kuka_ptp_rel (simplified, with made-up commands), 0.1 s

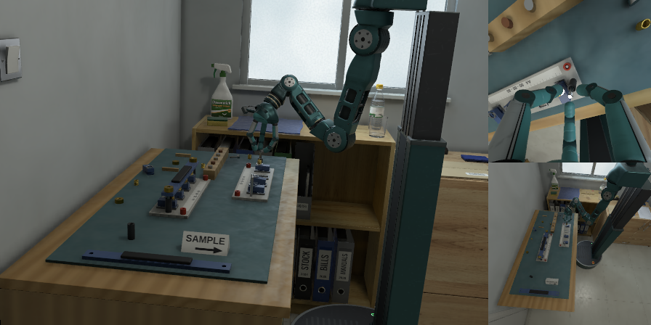R joints 28 6 128 43 -103 139, 411 -73 949, 11 9 -99, -82 -56 -14, 27, tips 0 -22 153, 19 11 153, -19 11 152. Torso joints 713. Base. Camera 302 1755 1409, 9 -96 -27, -99 -10 5

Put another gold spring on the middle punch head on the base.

PTP_REL {A1 1.01, A2 2.21, A3 -1.39, A4 0.24, A5 -1.65, A6 -0.27}
GRIP(26.6)
